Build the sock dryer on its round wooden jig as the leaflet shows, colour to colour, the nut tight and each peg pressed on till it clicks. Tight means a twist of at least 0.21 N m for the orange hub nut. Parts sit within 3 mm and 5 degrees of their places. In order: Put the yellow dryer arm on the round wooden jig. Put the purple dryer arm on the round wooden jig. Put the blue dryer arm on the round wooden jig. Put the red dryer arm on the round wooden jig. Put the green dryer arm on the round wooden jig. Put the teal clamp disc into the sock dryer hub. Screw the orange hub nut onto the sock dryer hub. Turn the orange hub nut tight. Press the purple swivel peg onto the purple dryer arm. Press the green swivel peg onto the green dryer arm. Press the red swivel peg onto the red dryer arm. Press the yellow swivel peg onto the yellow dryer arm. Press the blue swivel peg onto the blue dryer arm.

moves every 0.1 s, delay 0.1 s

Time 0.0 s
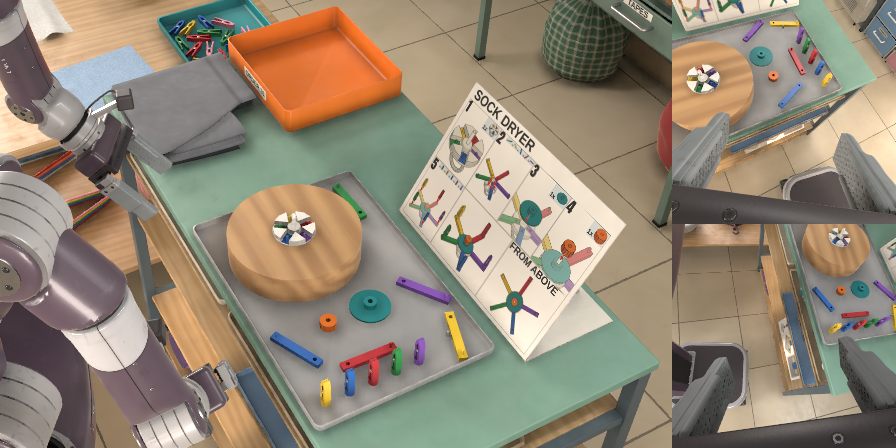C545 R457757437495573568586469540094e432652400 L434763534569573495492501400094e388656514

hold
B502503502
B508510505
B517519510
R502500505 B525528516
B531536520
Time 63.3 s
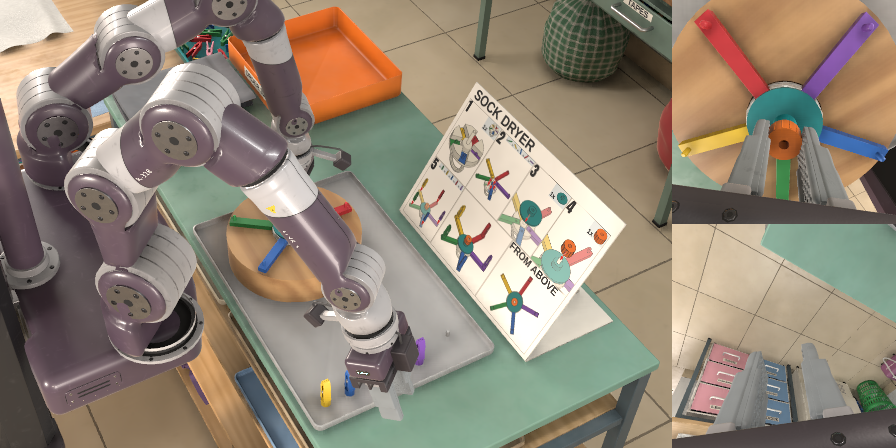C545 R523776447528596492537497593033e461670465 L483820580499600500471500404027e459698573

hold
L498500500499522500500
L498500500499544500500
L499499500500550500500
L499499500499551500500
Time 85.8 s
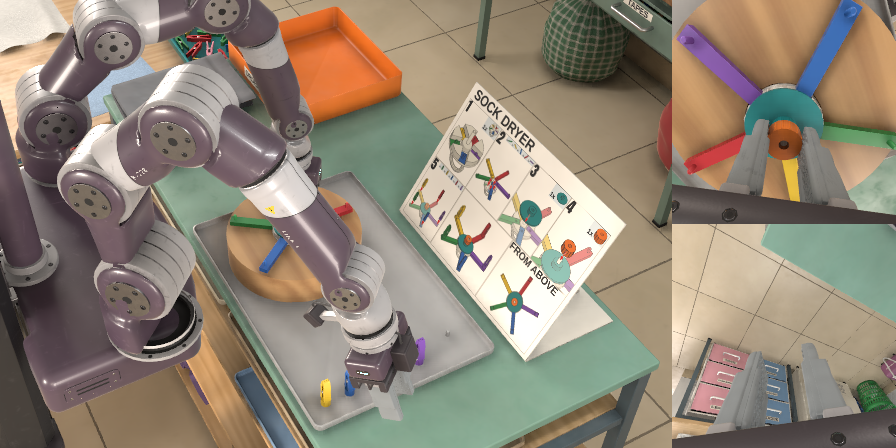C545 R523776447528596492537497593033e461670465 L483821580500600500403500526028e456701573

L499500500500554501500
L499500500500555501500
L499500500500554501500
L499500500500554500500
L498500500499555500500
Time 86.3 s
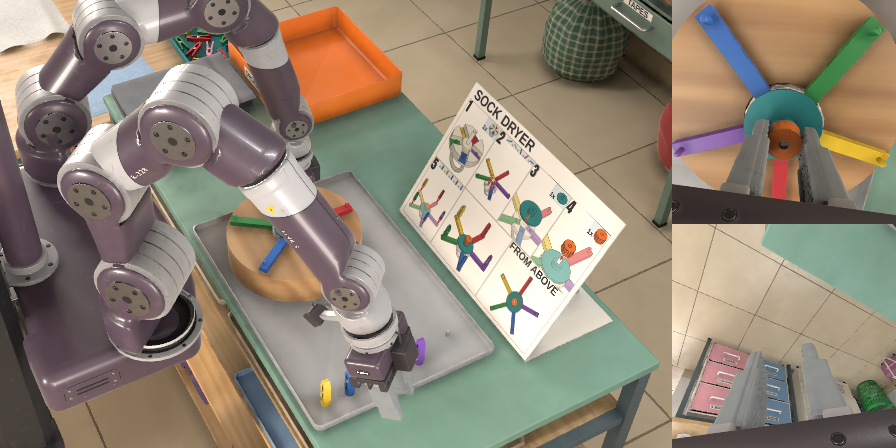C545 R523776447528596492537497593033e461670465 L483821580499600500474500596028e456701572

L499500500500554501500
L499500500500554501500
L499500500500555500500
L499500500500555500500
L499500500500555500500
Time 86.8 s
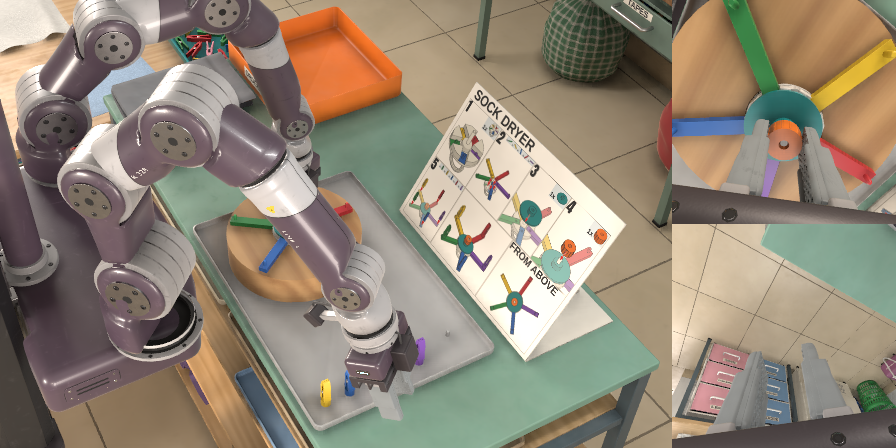C545 R523776447528596492537497593033e461670465 L483822580500600500570500571028e456701572

L499500500499554500500
L498500500499554500500
L498500500500555500500
L498500500500554500500
L499500500500555500500
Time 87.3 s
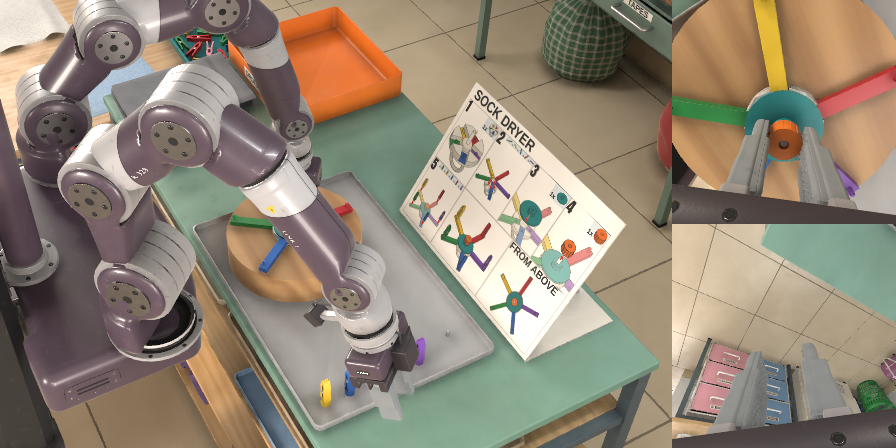C545 R523776447528596492537497593033e461670465 L483822580500600500597500475028e456701573

L498500500500555500500
L498500500500542500500
L498500500500520500500
hold
hold
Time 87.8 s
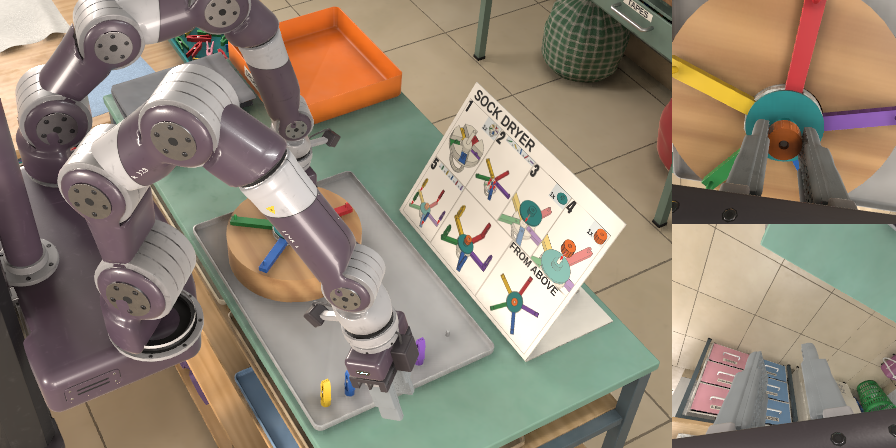C545 R523776447528596492537497593033e461670465 L483822580500600500549500413028e456701572

L499500500500500500515
hold
hold
hold
L499499500500496500500
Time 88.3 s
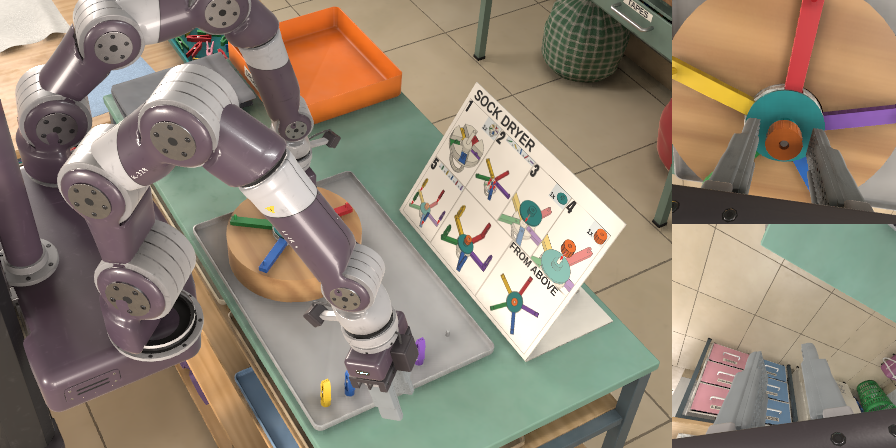C545 R523776447528596492537497593033e461670465 L483822580500600500549500413043e456701572

L499499500500476500500
L499499501500456500500
L499499501500448500500
L499499500500446500500
L499499500501445500500
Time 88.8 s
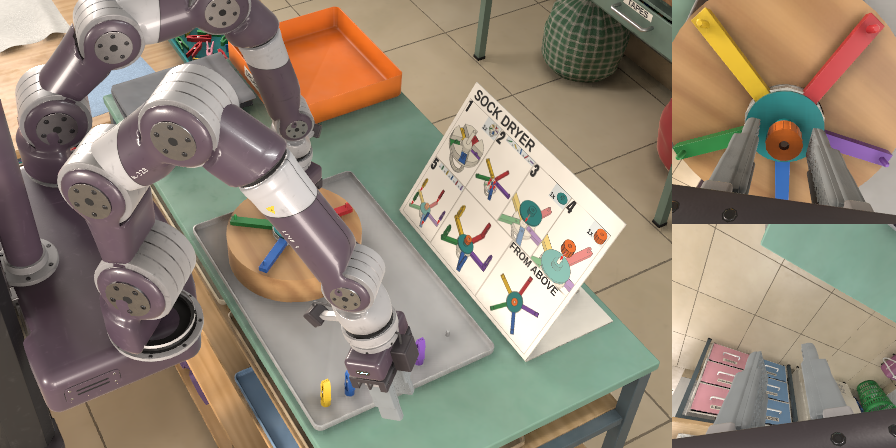C545 R523776447528596492537497593033e461670465 L483822580500600500587500452043e456701573

L499499500501446500500
L499499500500446500500
L499499500500446500500
L499499500501445500500
L499500500501446500500
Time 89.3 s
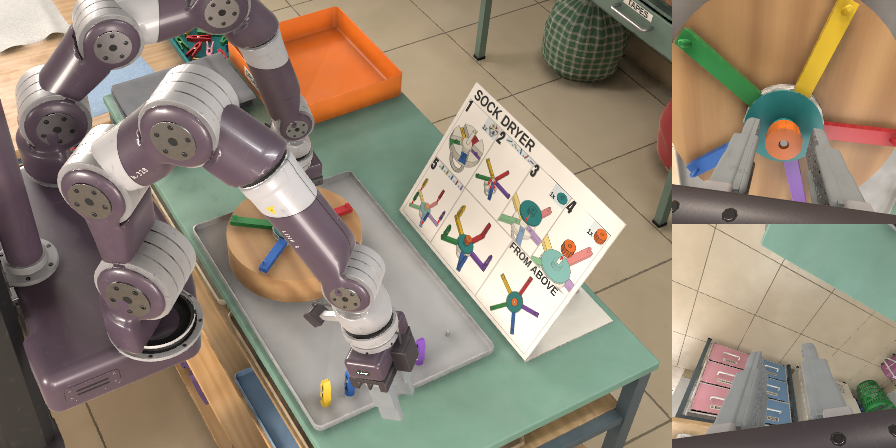C545 R523776447528596492537497593033e461670465 L483822580499600500586500551043e456701573

L499500500500446500500
L498499500500446500500
L498499500500446500500
L499500500500446500500
L499500500501446500500
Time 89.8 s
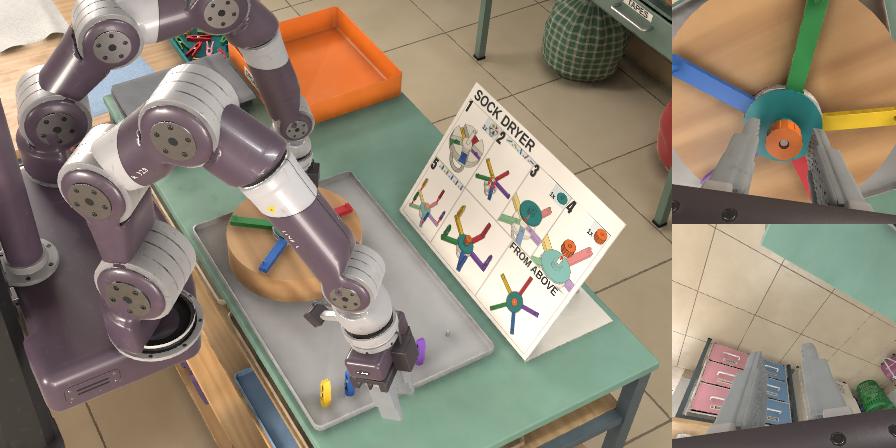C545 R523776447528596492537497593033e461670465 L482822580499600500499500600043e455701572

L499499500501446500500
L499499500500446500500
L498499500500446499500
L498499500500447499500
L499499500500450500500
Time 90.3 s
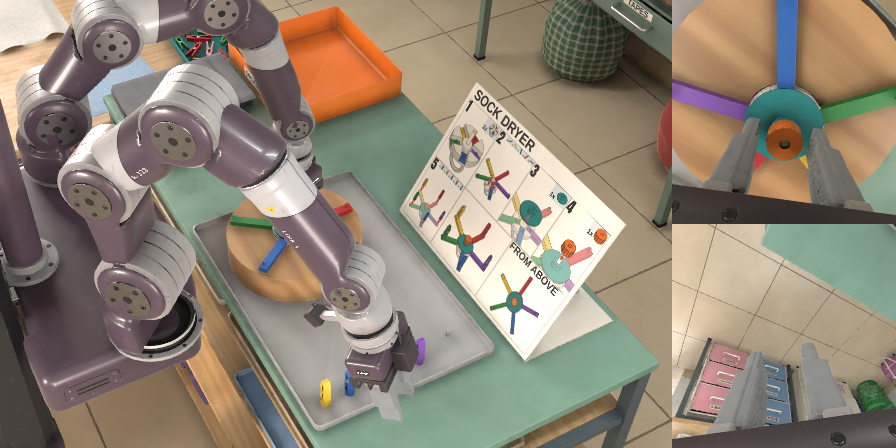C545 R523776447528596492537497593033e461670465 L483822580499600500413499549043e455701572

L499499501500468500500
L499500500500490500496
hold
L499499500500501500496
hold
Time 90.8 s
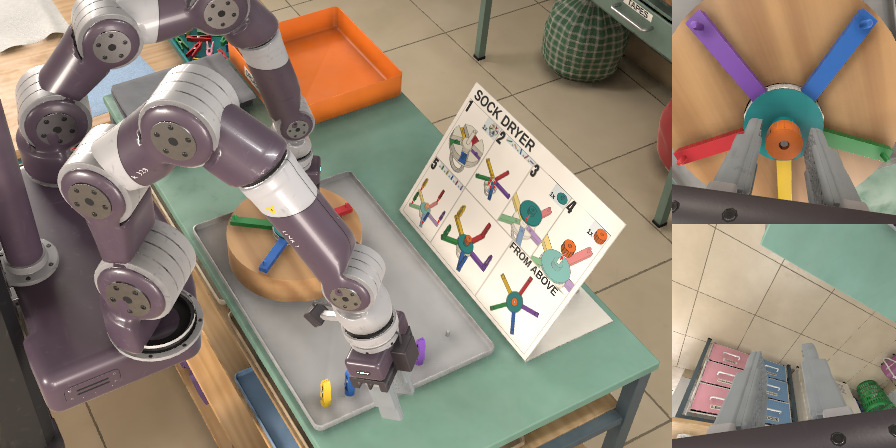C545 R523776447528596492537497593033e461670465 L483822580499600500400499503039e455702573

L499499500500500500496
hold
L499499500500500500496
hold
L498499500500500499496
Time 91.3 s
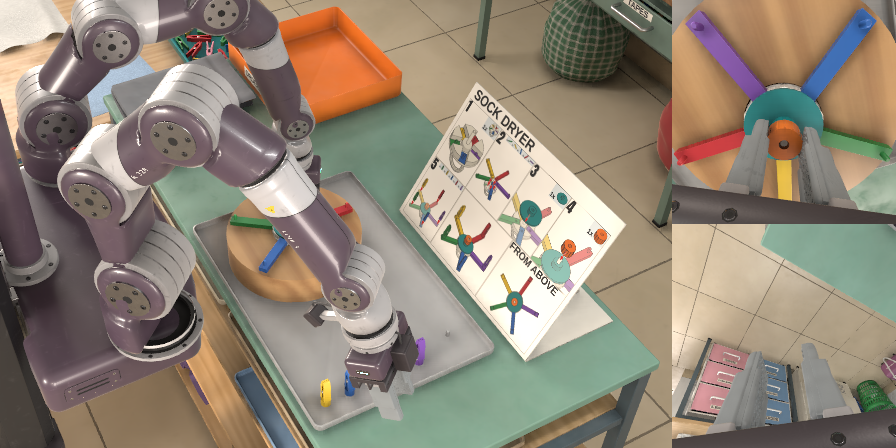C545 R523776447528596492537497593033e461670465 L483822580499600500400499503029e455701572

hold
L499499500500504500496
L499500500500523500500
L499500500500543500500
L499499500500552500500
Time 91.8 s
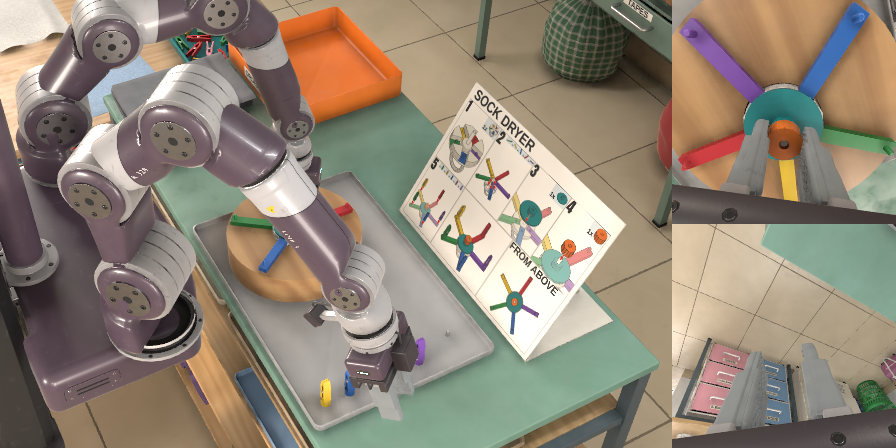C545 R523776447528596492537497593033e461670465 L483822580499600500402499518028e455701572

L499499500499554500500
L499499500499554500500
L499499500499554500500
L499499500499554500500
L499499500500554500500
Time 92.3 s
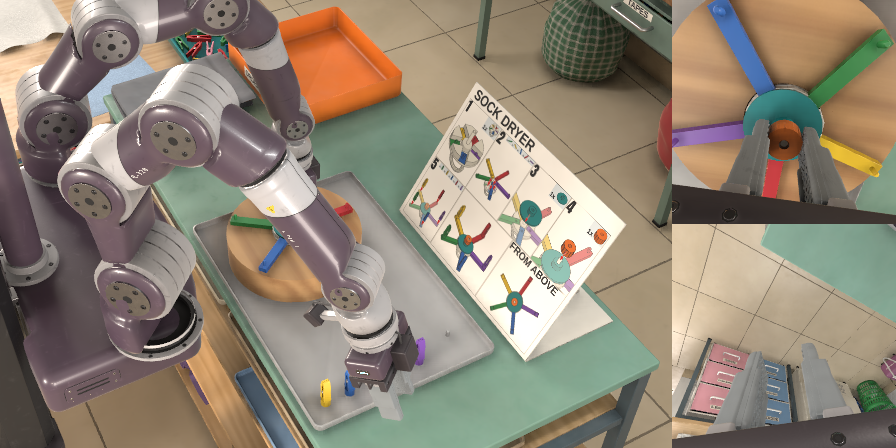C545 R523776447528596492537497593033e461670465 L483822580499600500463500593028e455701572

L498500500500553500500
L498500500499554500500
L498499500499553500500
L499499500499554500500
L499499500500554500500
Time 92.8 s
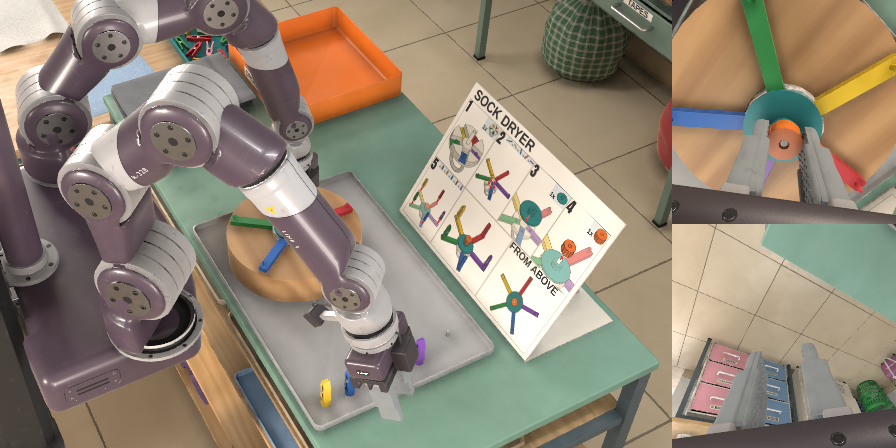C545 R523776447528596492537497593033e461670465 L483822580500600500561500579028e455701572

L499499500500554500500
L499499500500555500500
L499500500499551500500
L499500500500531500506
L498500500500512500506
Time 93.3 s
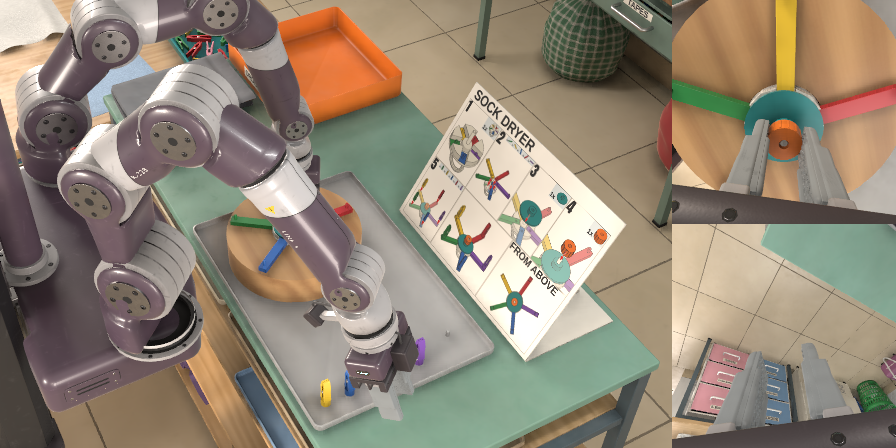C545 R523776447528596492537497593033e461670465 L483822580500600500600500491029e455701572

hold
hold
hold
hold
L499499500500523500500
L499499500500542500506
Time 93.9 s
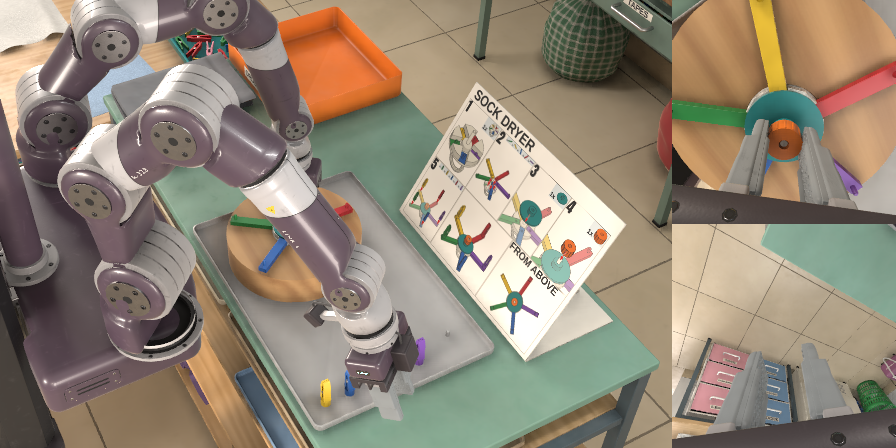C545 R523776447528596492537497593033e461670465 L483822580500600500598500481029e455701572

L499499501500530500500
L499499501500510500500
hold
L498499500500500500506
hold
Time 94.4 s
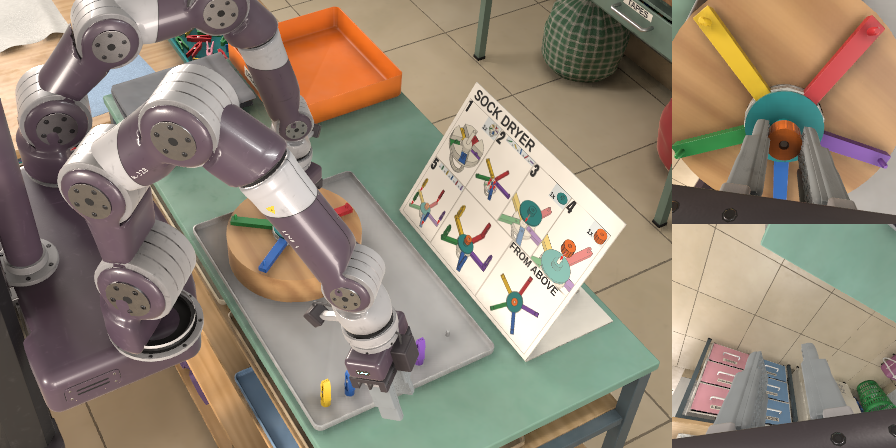C545 R523776447528596492537497593033e461670465 L483822580500600500583500444028e455701572

hold
L499499500500500501506
L499499500500500501518
hold
hold
hold
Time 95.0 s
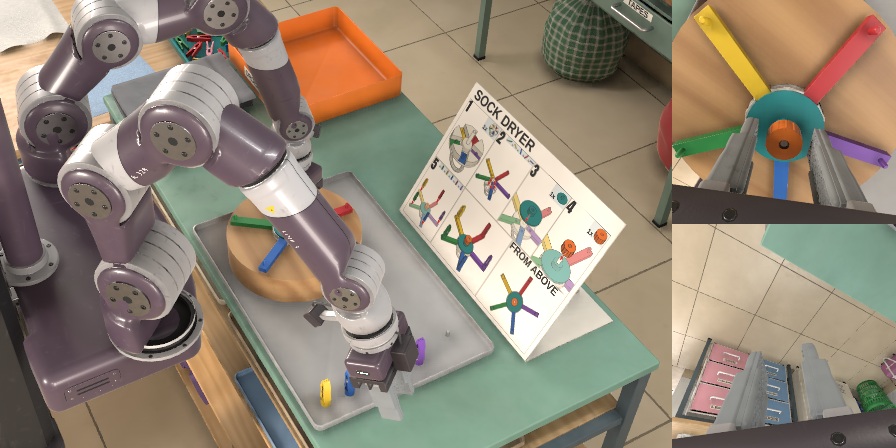C545 R523776447528596492537497593033e461670465 L483822580499600500583501444046e455701572

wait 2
L501487498501503498500
L506476493502505496488
L518481478503507495500
L530492464504508494500
L539499456504509494500
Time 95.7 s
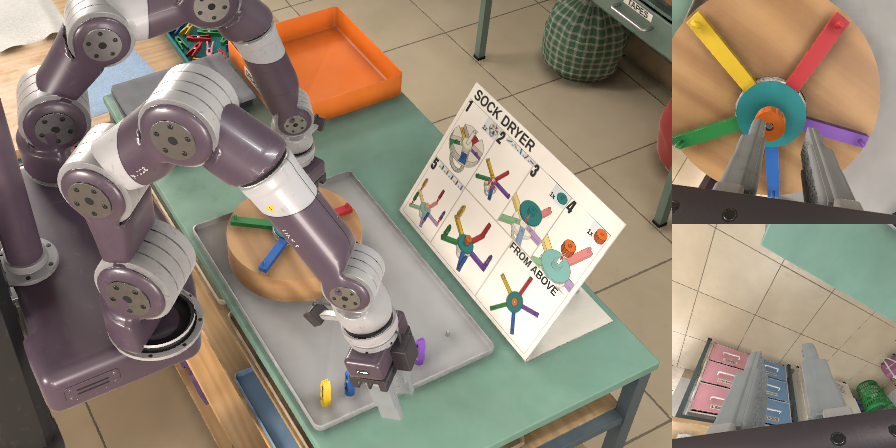C545 R523776447528596492537497593033e461670465 L487815576504600503579498438034e454696567

L541502453503509494500
L540503452504508494500
L539503452504508494500
L540503452504508494500
L540503453504508494500
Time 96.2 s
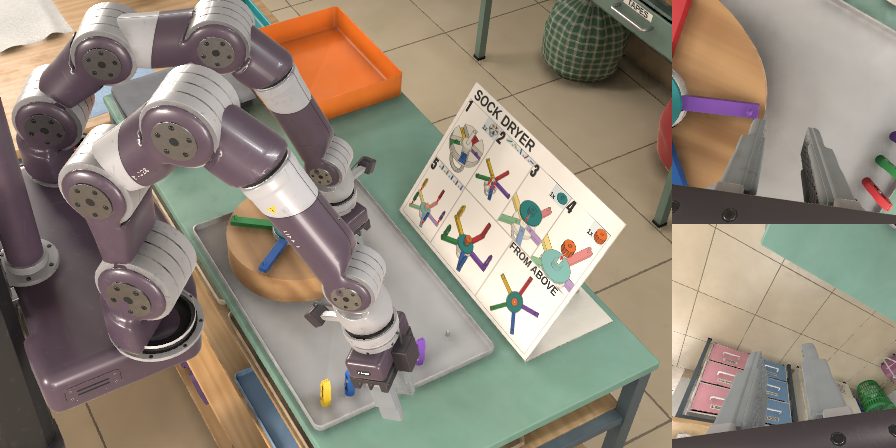C545 R523776447528596492537497593033e461670465 L509816550516598510568497426034e460703548

L541503452504509494500
L540504454505508494500
L538507456505508494500
L534511461505508494500
L523517473504506495500
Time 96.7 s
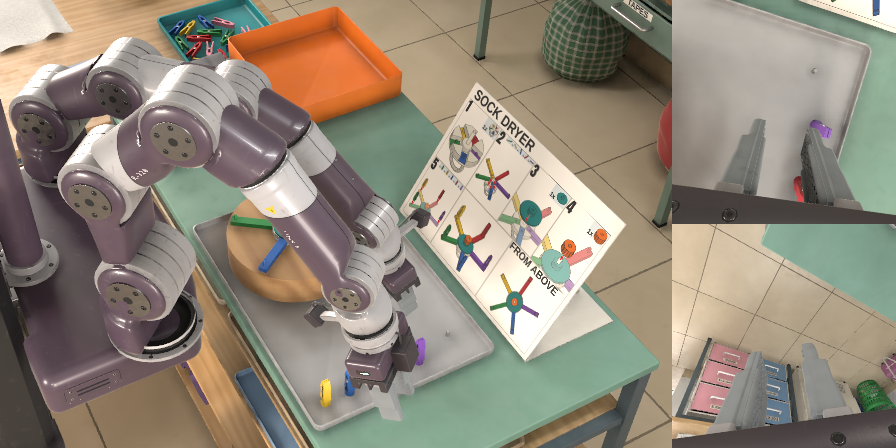C545 R523776447528596492537497593033e461670465 L531818524526595516555499417034e465719531

L512520486503504496500
L504513494
L500504499500501498500
hold
hold
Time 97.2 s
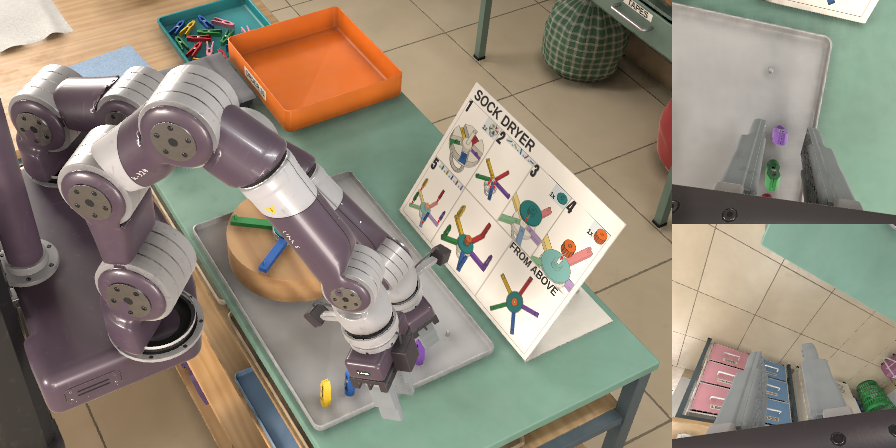C545 R523776447528596492537497593033e461670465 L538826516532593519549500413034e466733526

hold
hold
Re496505501 L499507500
L498515501
L498516501
L499512500
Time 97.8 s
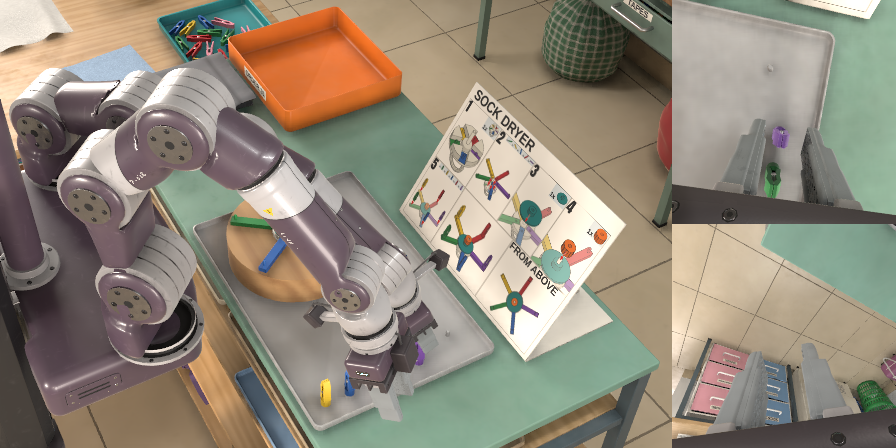C545 R523776447528596492537497593033e460672465 L538829516533593519549500413034e467736526

L498512500
L499509500
hold
hold
L498499501500500500466
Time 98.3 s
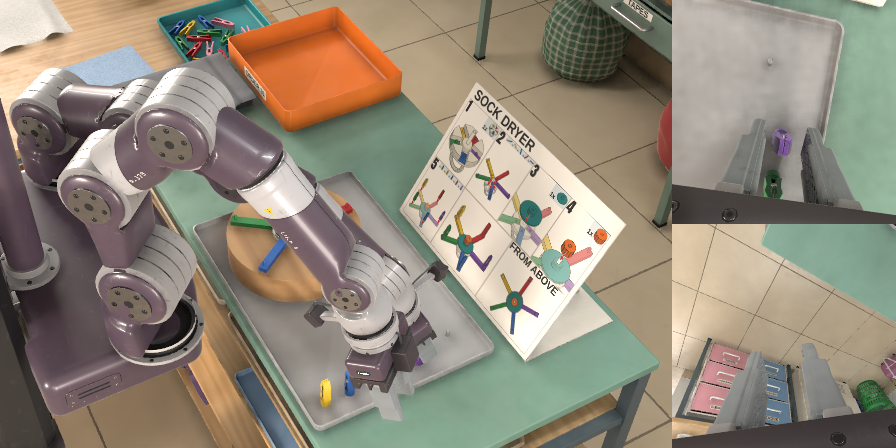C545 R523776447528596492537497593033e460672465 L539835516533593519549500413034e467742526

hold
hold
hold
hold
hold
hold
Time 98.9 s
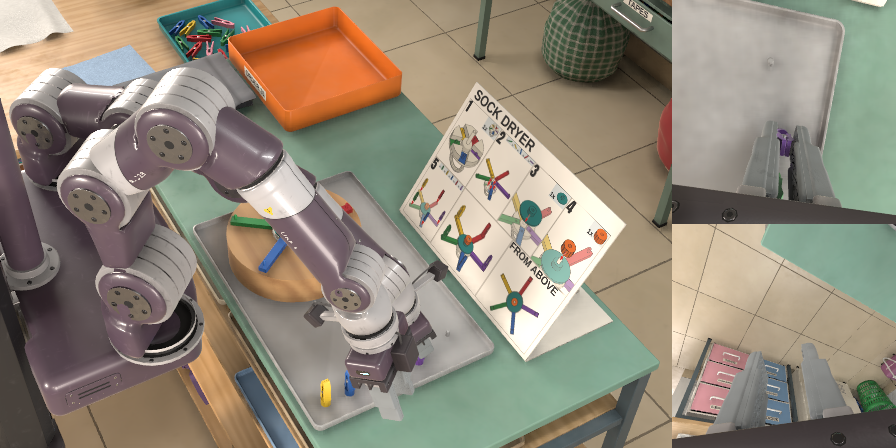C545 R523776447528596492537497593033e460672465 L538835516533593519549500413014e467741526

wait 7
L498490501
L498479502
L494470506500498500500
L487467513500496501500
L477469524500495501500
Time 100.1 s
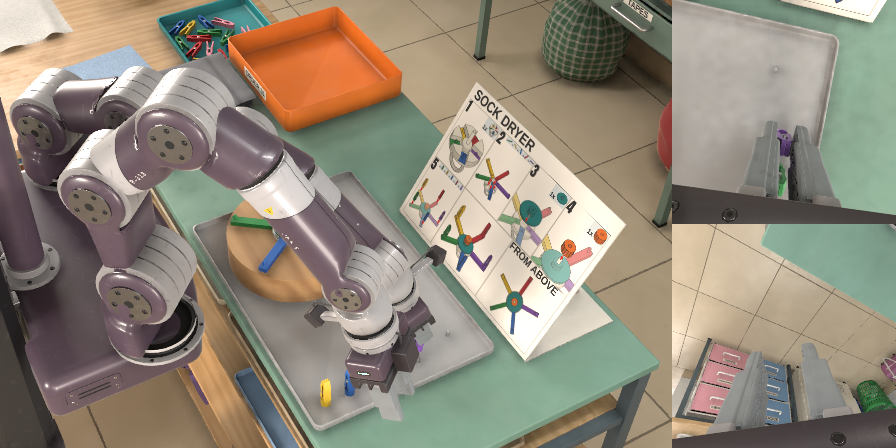C545 R523776447528596492537497593033e460672465 L537826518533592519551500414014e466733526

L467474535500494501500
L462480541500493501500
L459484543500493501500
L459486544500493501500
L459486545500493501500
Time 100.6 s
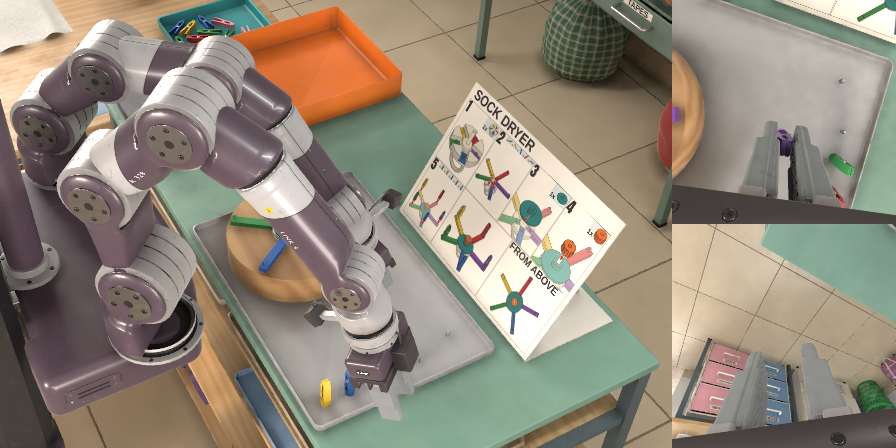C545 R523776447528596492537497593033e460672465 L519814538531593522560499420014e459709535

L460487543501493501500
L463490539501493501500
L471498529501494501500
L481506519501496501500
L491506510
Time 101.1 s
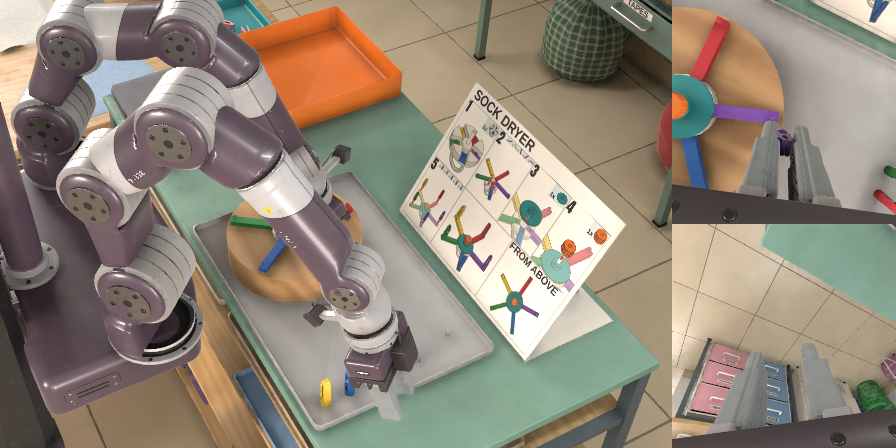C545 R523776447528596492537497593033e460672465 L501810557528593525569499427014e449698546

L496502503500499500500
hold
L499499500
L500499501
L503502504
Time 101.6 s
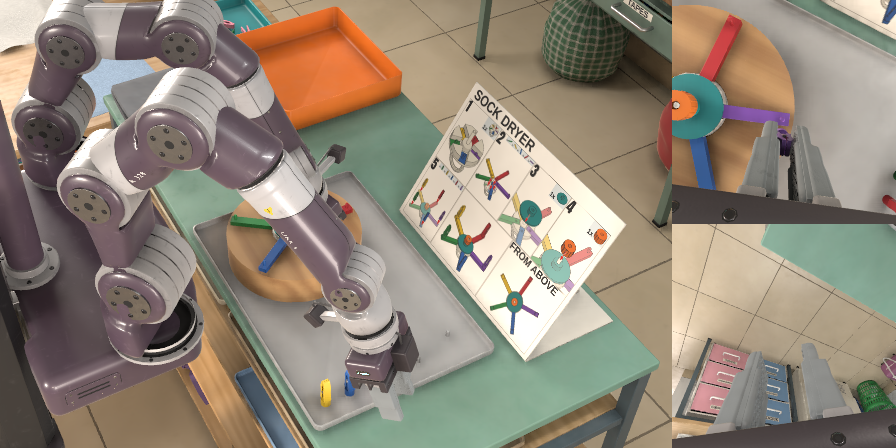C545 R523776447528596492537497593033e460672465 L500811559527593526570500428014e448699548

L505505507
L505506508500500499500
L504505506
L501505503
L499504501
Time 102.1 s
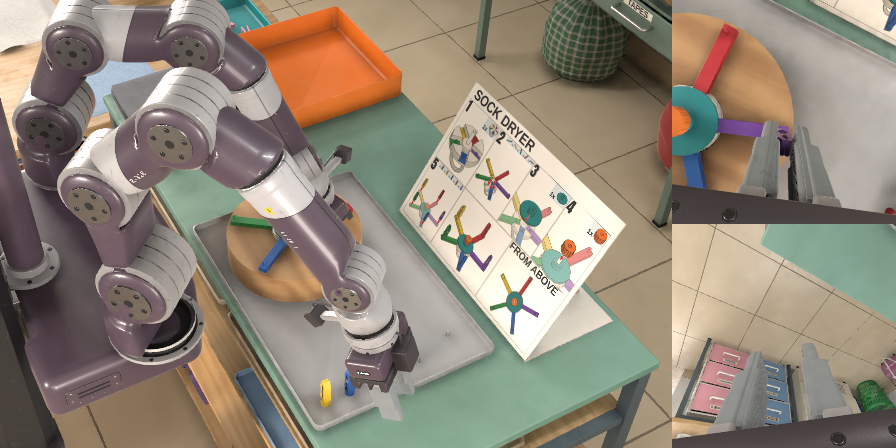C545 R523776447528596492537497593033e460672465 L503814562528593526570499428014e450702549

L499504500
L499504500
L498505500
L498506501
L499507501
